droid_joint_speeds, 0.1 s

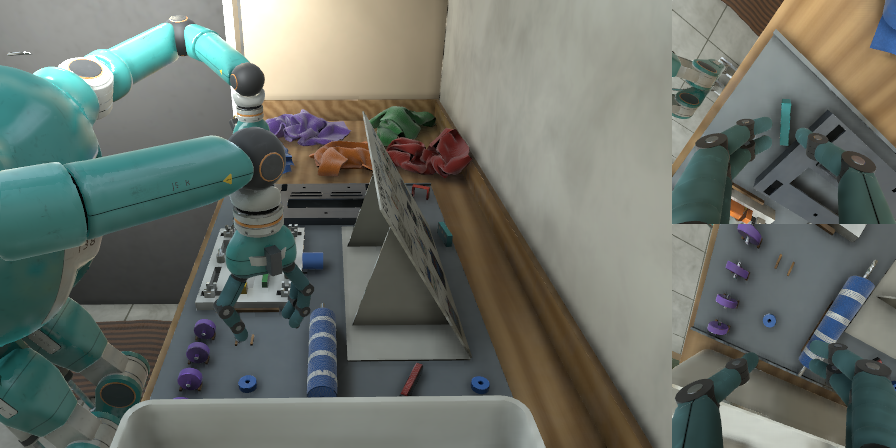R joints 113 86 -82 104 103 -87 12, 499 -320 132, 0 -1 -100, 87 50 -1, 56, tips 0 -37 146, 12 36 146, -12 36 147. L joints 95 93 -72 126 -85 79 94, 408 295 65, 0 -1 -100, 79 61 -1, 25, tips 0 22 145, 12 -21 147, -12 -21 147. Torso joints 399. Base. Camera 584 -901 606, 1 87 -49, 100 -2 0

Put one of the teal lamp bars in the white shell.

[0.00, 0.00, 0.00, 0.00, 0.00, 0.00, 0.00, 0.55, 0.000, 0.000, 0.000, 0.000, 0.000, 0.000, 0.000, 0.000, 0.000, -0.07, -0.04, -0.03, -0.02, -0.08, -0.07, 0.00, 0.80, 0.000, 0.000, 0.000, 0.000, 0.000, 0.000, 0.000, 0.000, 0.000, 0.000, 0.000, 0.000, 0.00]
